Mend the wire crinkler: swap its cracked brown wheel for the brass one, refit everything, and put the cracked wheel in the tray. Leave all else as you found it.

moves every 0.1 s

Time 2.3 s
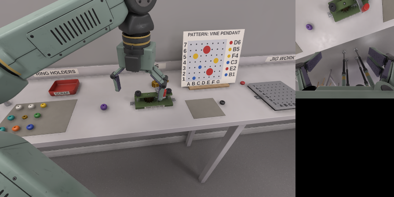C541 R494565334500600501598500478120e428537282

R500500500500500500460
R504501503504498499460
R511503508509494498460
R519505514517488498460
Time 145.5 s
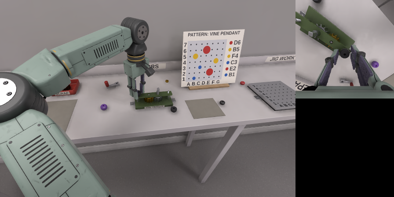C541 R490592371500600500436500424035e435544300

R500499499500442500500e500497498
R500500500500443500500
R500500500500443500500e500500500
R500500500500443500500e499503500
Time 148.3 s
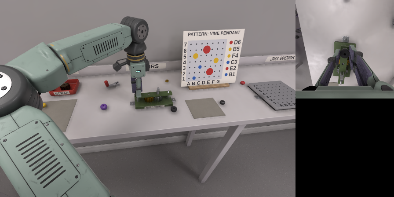C541 R490592371500600500477500597025e436540299

hold
R500500500500504500500
R500500500500523500500
R500500500500544500500
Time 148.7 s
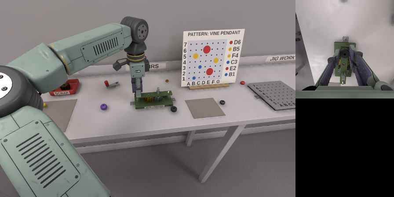C541 R490592371500600500490500599024e436541299

R500500500500556500500
R500500500500559500500e496520508
R500500500500558500500
R500500500500558500500
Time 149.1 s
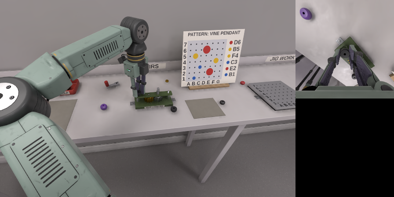C541 R490592371500600500566500575024e434549302

R500500500500558500500
R500500500500558500500e500502501
R500500500500557500500
R500500500500558500500e500502501
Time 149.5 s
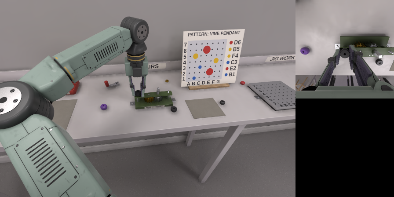C541 R490592371500600500600500502024e434552303

R500500500500558500500e500497499
R500500499500559500500
R500500499500557500500e500504502
R500500499499558500500e501498500
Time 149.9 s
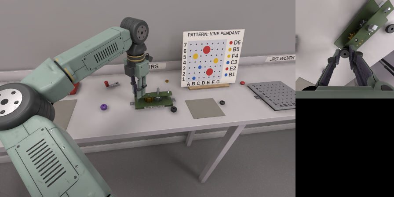C541 R490592371500600501568500427024e434553303

R500500499499558500500
R500500499500559500500e501498500
R500499499500558500500e500498499
R500499499500559500500
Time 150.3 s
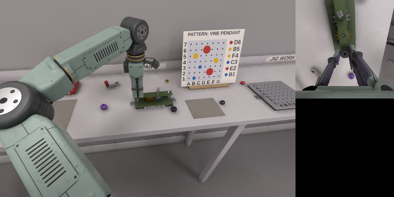C541 R490592371500600500491500400024e434552303

R500499499500558500500e501497500
R500499499500557500500
R500499499500558500500e500504502
R500499500500558500500e501497500
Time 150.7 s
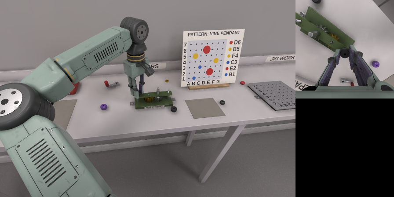C541 R490592371500600500420500439024e434553303

R500499500500558500500
R499499500500558500500e500505502
R499499500500558500500
R500499500500554500500
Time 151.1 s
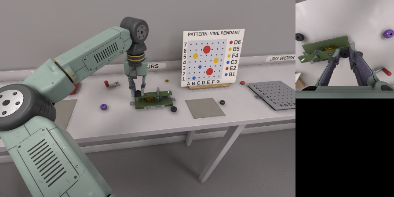C541 R490592371500600500402500519024e434554304

R500499500500535500500
R500499500500514500510
Re501494499
R500500500
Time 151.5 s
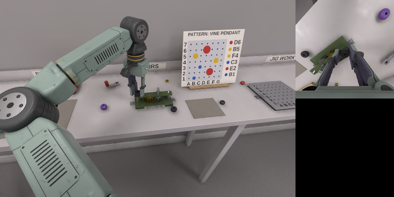C541 R490592371500600500413500548028e434556304

hold
hold
hold
R500500500500477500500e501490497
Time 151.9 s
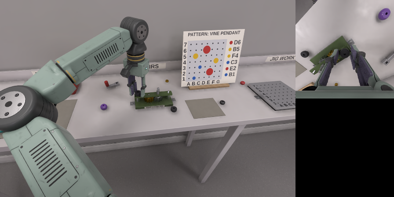C541 R490592371500600500411500546034e434555304

R500500500500453500500
R500500500500442500500
R500500500500441500500
R499500500500442500500
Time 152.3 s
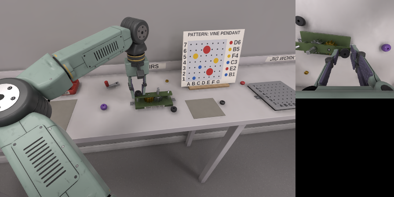C541 R490592371500600500406500466034e434549302

R500499500500442500500
R500500499500443500500
R500500500500442500500e502490496
R500500500500442500500e501496499
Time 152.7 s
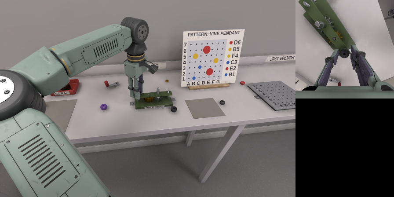C541 R490592371500600500462500408034e435543300

R500500501500442500500e501497499
R500500500500442500500e500501500
R500500500500442500500
R500500500500442500500e499502500
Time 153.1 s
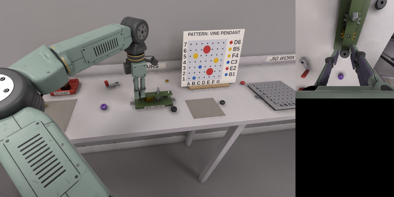C541 R490592371500600500543500410034e436542299

R500499500500443500500e499500500
R500500500500443500500e498505502
R500500500500441501500e500500500
R500501500500442500500e500501500
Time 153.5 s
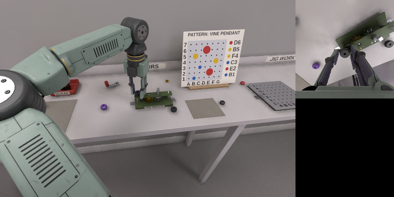C541 R490592371500600500593500462034e436544300

R500500500500443500500e500500499
R500500500500442500500e500498499
R500500500500443500500e500500500
R500500500500442500500e501497499
